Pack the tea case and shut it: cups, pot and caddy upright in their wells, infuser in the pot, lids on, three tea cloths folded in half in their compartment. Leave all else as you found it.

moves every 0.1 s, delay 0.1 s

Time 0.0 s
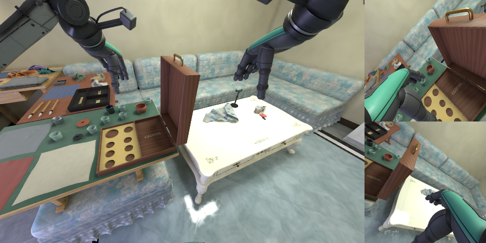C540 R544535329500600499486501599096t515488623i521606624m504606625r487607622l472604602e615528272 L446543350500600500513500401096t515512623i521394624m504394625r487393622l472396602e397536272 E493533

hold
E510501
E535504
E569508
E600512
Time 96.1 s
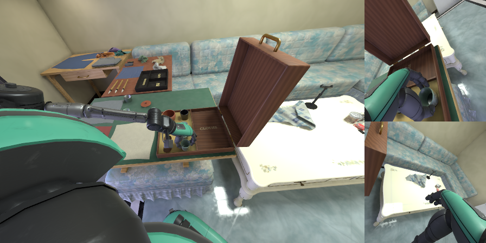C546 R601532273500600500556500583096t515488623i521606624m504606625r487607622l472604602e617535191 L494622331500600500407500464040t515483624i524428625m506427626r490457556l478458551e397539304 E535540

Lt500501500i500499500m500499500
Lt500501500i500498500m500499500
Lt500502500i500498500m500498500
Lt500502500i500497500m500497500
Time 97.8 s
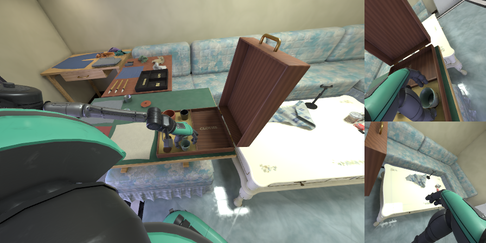C546 R601532273500600500556500583096t515488623i521606624m504606625r487607622l472604602e617535191 L494620331500600500407500464060t515491624i524416625m506416625r490460566l478461559e396539304 E535540

L499473500
L498470503
L494471508500499500500t500501500i500499500m500499500
L485479520500494500500
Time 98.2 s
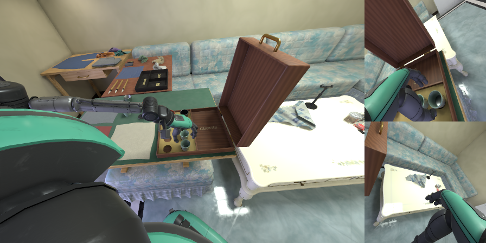C546 R601532273500600500556500583096t515488623i521606624m504606625r487607622l472604602e617535191 L493611331500600500407500464060t515491624i524416625m506416625r490460566l479461560e394535301 E535540

L477489531499490500500i500498500
L473495537499489500500
L473498539500490500500t500501500m500499500
L472500539500490500500
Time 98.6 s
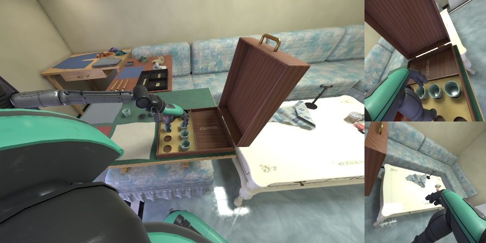C546 R601532273500600500556500583096t515488623i521606624m504606625r487607622l472604602e617535191 L483604345500600499413500451062t515492624i524414625m506415625r490460566l479461560e391531297 E535540

L472500538500489500500t500502500i500499500m500498500
L473499538501489500500
L473499538501489500500i500498500
L472499538500489500500i500499500
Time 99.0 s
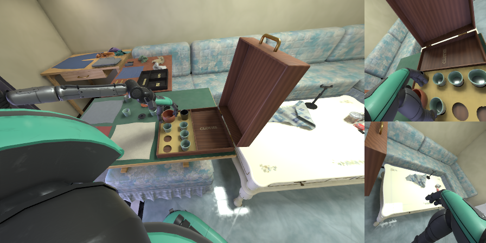C546 R601532273500600500556500583096t515488623i521606624m504606625r487607622l472604602e617535191 L471604361501600500422500438065t515493624i524414625m506413625r490460566l479461560e390530296 E535540

L472500538500490501500t500501500i500499500m500499500
L472500538500490501500
L473499538501489500500t500502500i500499500m500499500
L473499538501489500500
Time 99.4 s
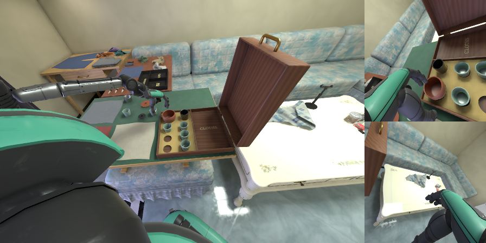C546 R601532273500600500556500583096t515488623i521606624m504606625r487607622l472604602e617535191 L459604377500600499432500426067t515494624i524413625m506412625r490460566l479461560e392531298 E535540

L473499537500489500500i500498500m500499500
L473501536500489500500
L475503533501490501500i500499500
L482511525501494501500
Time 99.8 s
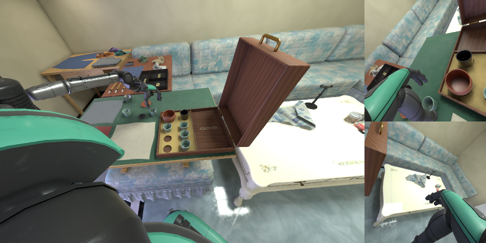C546 R601532273500600500556500583096t515488623i521606624m504606625r487607622l472604602e617535191 L448604393501600499445500417069t515495624i524411625m506411625r490460566l479461560e394534302 E535540

L488517516
L493517509
L495513504
L498508501
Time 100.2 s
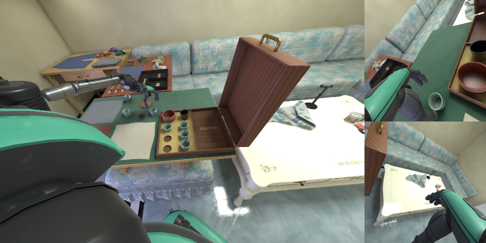C546 R601532273500600500556500583096t515488623i521606624m504606625r487607622l472604602e617535191 L443610399500600500448500415069t515495624i524411625m506411625r490460566l479461560e398538305 E535540

hold
hold
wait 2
L499504500
L498510499
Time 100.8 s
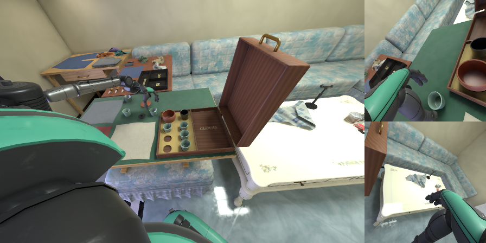C546 R601532273500600500556500583096t515488623i521606624m504606625r487607622l472604602e617535191 L442612400500600500448500415069t515495624i524411625m506411625r490460566l479461560e398539306 E535540

L499514498
L499516499
L499516499
L500515500
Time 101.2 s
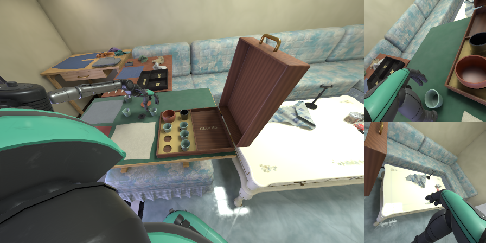C546 R601532273500600500556500583096t515488623i521606624m504606625r487607622l472604602e617535191 L442617399500600500448500415069t515495624i524411625m506411625r490460566l479461560e399540307 E535540

L500513500
L500511500
L500506500
hold
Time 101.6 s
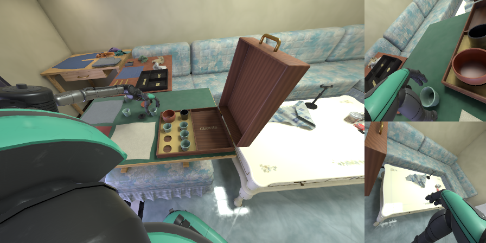C546 R601532273500600500556500583096t515488623i521606624m504606625r487607622l472604602e617535191 L442622399500600500448500415069t515495624i524411625m506411625r490460566l479461560e400542308 E535540

hold
Lt500497500i500503500m500503500
Lt500491500i500509500m500508500
Lt500488500i500512500m500512500
Lt500488500i500512500m500512500
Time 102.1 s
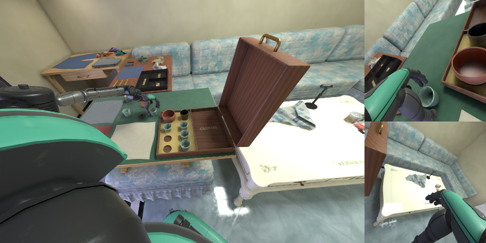C546 R601532273500600500556500583096t515488623i521606624m504606625r487607622l472604602e617535191 L442623399500600500448500415059t515490624i524416625m506416625r490460566l479461560e400542308 E535540

Lt500490500i500512500m500511500
Lt500491500i500505500m500504500
Lt500503500i500505500m500499500
Lt500497499i500501499m500502499
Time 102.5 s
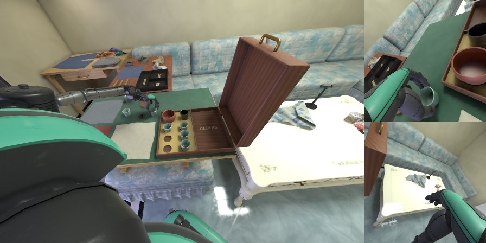C546 R601532273500600500556500583096t515488623i521606624m504606625r487607622l472604602e617535191 L442623399500600500448500415041t515482625i524427626m506425625r490460566l479461560e400542308 E535540

Lt501491498i499504499m500506498r500499498l500500498
Lt501484497i499505499m500508498r500500497l501500497
Lt501486498i499506499m500506499
Lt501486498i499507499m500508499r500500497l501499497
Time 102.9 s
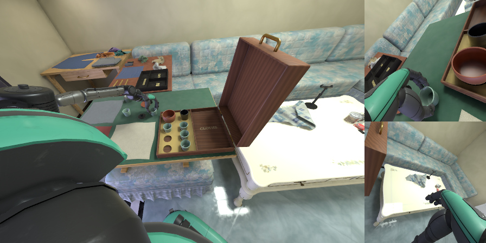C546 R601532273500600500556500583096t515488623i521606624m504606625r487607622l472604602e617535191 L442623399500600500448500415040t515482624i524428625m506426625r490460564l479461558e400542308 E535540

Lr500500497
Lm500508498l500500498
Lt500490499i500505500m500505499r500500497l500500498
Ll500500498
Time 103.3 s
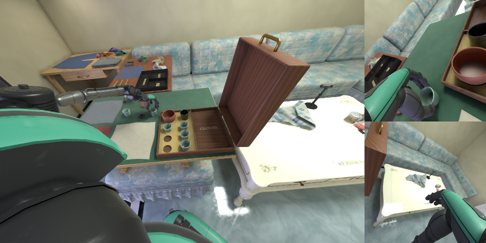C546 R601532273500600500556500583096t515488623i521606624m504606625r487607622l472604602e617535191 L442623399500600500448500415040t515482624i524428625m506426625r490460561l479461555e400542308 E535540

Li500505499r500499497l500499498
Ll500499498
hold
L500499499i499504499r500499499l500499499
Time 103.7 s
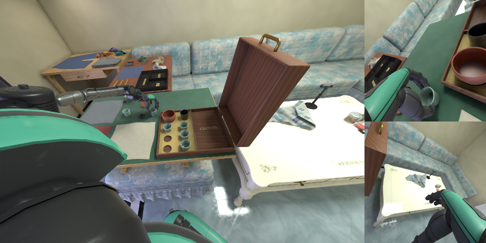C546 R601532273500600500556500583096t515488623i521606624m504606625r487607622l472604602e617535191 L442623399500600500448500415040t515482625i524428625m506426625r490459558l479460552e400542308 E535540

L500493500
L500487500
L500479500r499499499l500499499
L500472499
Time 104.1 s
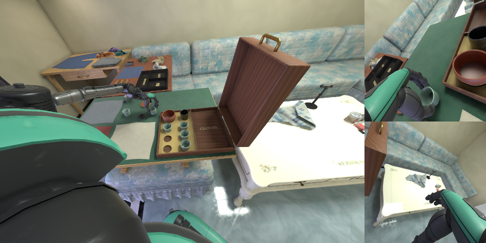C546 R601532273500600500556500583096t515488623i521606624m504606625r487607622l472604602e617535191 L442620399500600500448500415040t515482625i524428625m506426626r490458557l478459552e400541307 E535540

L501469495
L503471489500502500500
L505478477500508500500
L507487465499513500500
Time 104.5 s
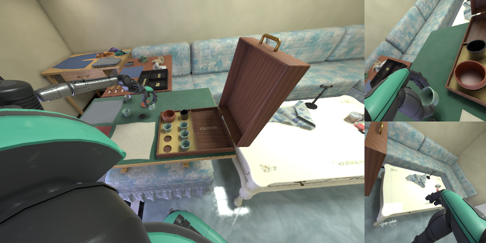C546 R601532273500600500556500583096t515488623i521606624m504606625r487607622l472604602e617535191 L443608396500600500446500416040t515482625i524428625m506426626r490458556l478458551e396536304 E535540

L509494457499515499500
L510498455499515499500t501488498i499506499m500507498r500499500
L511500454500515500500t501486498
L514500454500516500500t501485497i499507499m500508498
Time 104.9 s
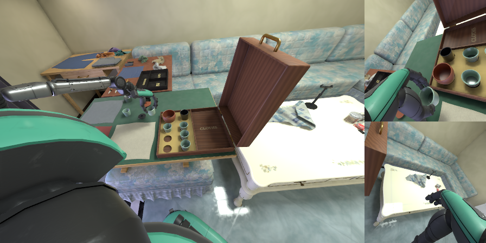C546 R601532273500600500556500583096t515488623i521606624m504606625r487607622l472604602e617535191 L447605378500600500429500429040t515482625i524428625m506426625r490457556l478458551e390529295 E535540

L518500456499515499500
L522500459499514499500
L527500462499513500500
L530500464499512500500
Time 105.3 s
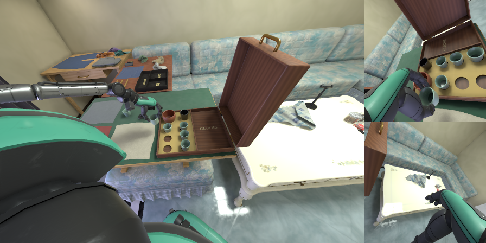C546 R601532273500600500556500583096t515488623i521606624m504606625r487607622l472604602e617535191 L455605360500600501416500446040t515482624i524428625m506426625r490457556l478458551e387523289 E535540

L531500467499512500500t500488498i500506499m500507498e500503501
L530502471500511500500t500491498i500505499m500506498
L523509478500508499500
L515515485499504499500i499504499
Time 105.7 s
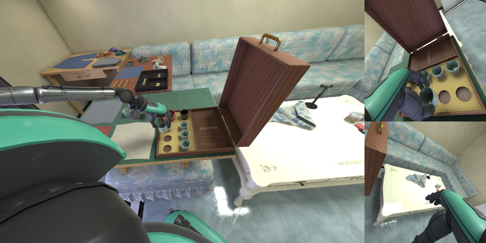C546 R601532273500600500556500583096t515488623i521606624m504606625r487607622l472604602e617535191 L468606347500600500408500461040t515482624i524428625m506426625r490457556l478458551e387523289 E535540

L507516493t500489499m500505499
L502514498500501500500
L499508500t501488498i499504499
Lt501487498i499505499m500506498
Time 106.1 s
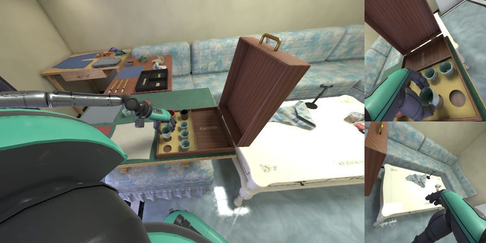C546 R601532273500600500556500583096t515488623i521606624m504606625r487607622l472604602e617534191 L470613344500600500407500463040t515482624i524428625m506426625r490457556l478458551e389525292 E535540

hold
Lm500507498
hold
hold
L500505501
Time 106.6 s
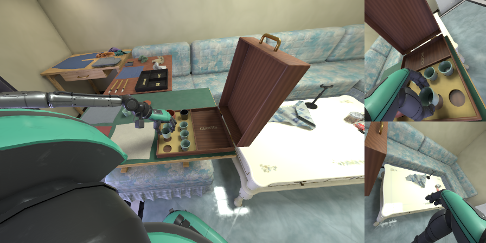C546 R601532273500600500556500583096t515488623i521606624m504606625r487607622l472604602e617534191 L470613344500600500407500463040t515482624i524428625m506426625r490457556l478458551e389526292 E535540

L500511501
L499513501
L499512501
L499511501
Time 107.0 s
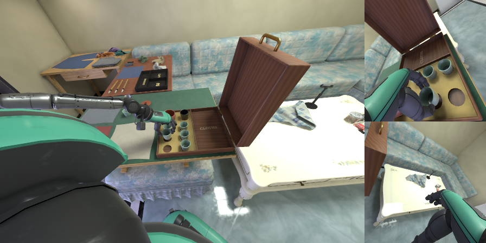C546 R601532273500600500556500583096t515488623i521606624m504606625r487607622l472604602e617534191 L470616345500600500407500463040t515482624i524428625m506426625r490457556l478458551e389527293 E535540

L500509500
L500508500
L500507500
L500504500
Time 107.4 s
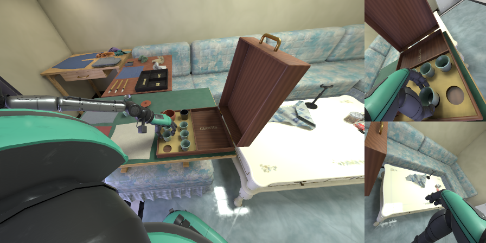C546 R601532273500600500556500583096t515488623i521606624m504606625r487607622l472604602e617534191 L470620345500600500407500463040t515482624i524428625m506426625r490457556l478458551e390529295 E535540

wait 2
Lt500494499i500503499m500503499
Lt500501500i500501500m500501500
Li500499500m500499500
Lt500501500i500498500m500498500
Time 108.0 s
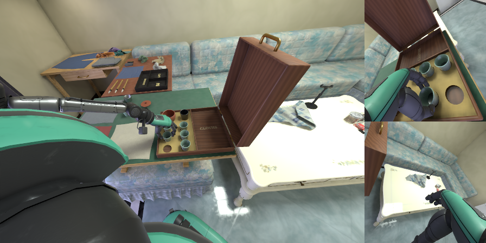C546 R601532273500600500556500583096t515488623i521606624m504606625r487607622l472604602e617534191 L470622345500600500407500463041t515483624i524428625m506426625r490457556l478458551e390529296 E535540

Lt500501500i500497500m500497500
Lt500503500i500497500m500497500
L500500500t500508500i500490500m500492500r500502503l500502503
Lt500506500r500503504l500501503
Lr500502506l500501503
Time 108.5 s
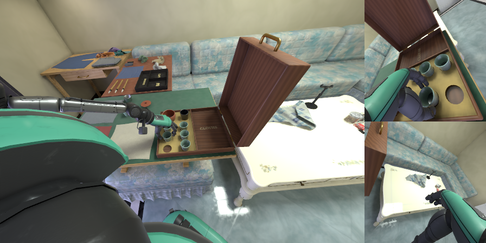C546 R601532273500600500556500583096t515488623i521606624m504606625r487607622l472604602e617534191 L470622345500600500407500463054t515489624i524420625m507419625r490458558l478459552e390529296 E535540

Lr500500504l501502504
Lr500500503
Lr500500502l501501503
Lr500500502
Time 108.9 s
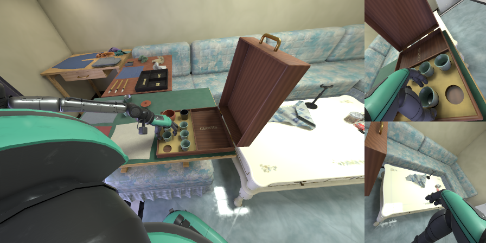C546 R601532273500600500556500583096t515488623i521606624m504606625r487607622l472604602e617534191 L470622345500600500407500463060t515491624i524416625m507416625r490459563l478461556e390529296 E535540

Lr500500502l501500502
Lr500500502
Ll500500502
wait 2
L500493500
L500486500
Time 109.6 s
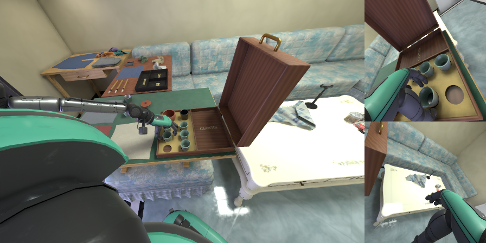C546 R601532273500600500556500583096t515488623i521606624m504606625r487607622l472604602e617534191 L470622345500600500407500463060t515491624i524416625m507416625r490460566l478461560e390529296 E535540

L500478500
L499472501
L494470505500498500500
L487473510500495500500t500501500i500499500m500499500
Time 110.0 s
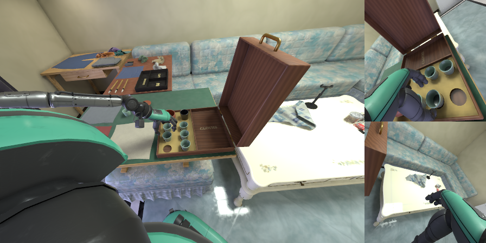C546 R601532273500600500556500583096t515488623i521606624m504606625r487607622l472604602e617534191 L470612345500600500407500463060t515491624i524416625m507416625r490460566l478461560e389526292 E535540

L477482518500491500500
L467492526500487500500i500498500m500498500
L463498529499485500500t500501500m500499500
L462500530500485500500t500501500m500499500
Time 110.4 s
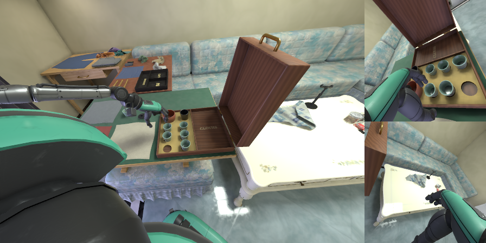C546 R601532273500600500556500583096t515488623i521606624m504606625r487607622l472604602e617534191 L458605354500600500414500449062t515491624i524415625m507415625r490460566l478461560e387522287 E535540

L462499530500485500500e497502495
L461499530500485500500t500501500i500499500m500499500
L462499529500485501500t500501500
L462500529500486501500t500502500i500499500m500498500
